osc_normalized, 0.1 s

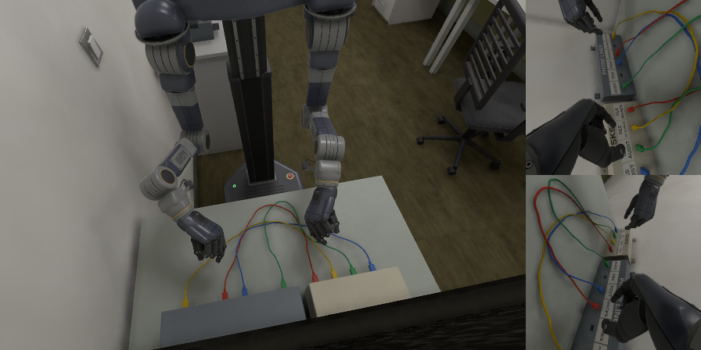R 543 -206 141, 63 -16 -76, 30 95 4, 19, tips 15 23 124, 15 71 125, 6 43 74, -10 40 66, -21 39 60. L 544 125 143, 63 35 -69, -52 86 -4, 20, tips 15 -23 125, 15 -71 126, 7 -43 74, -10 -40 66, -21 -39 59. Base. Camera 739 -53 812, -53 4 -84, 17 98 -6

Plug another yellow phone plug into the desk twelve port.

[-0.001, 0.006, 0.001, 0.000, 0.000, 0.000, 0.61, 0.000, 0.000, 0.000, 0.000, 0.000, 0.000, 0.000, 0.000, 0.000, 0.000, 0.000, 0.000, 0.000, 0.000, 0.000, 0.000, 0.000, 0.000, 0.000, 0.000, 0.000, 0.59, 0.000, 0.000, 0.000, 0.000, 0.000, 0.000, 0.000, 0.000, 0.000, 0.000, 0.000, 0.000, 0.000, 0.000, 0.000, 0.000, 0.000, 0.000]
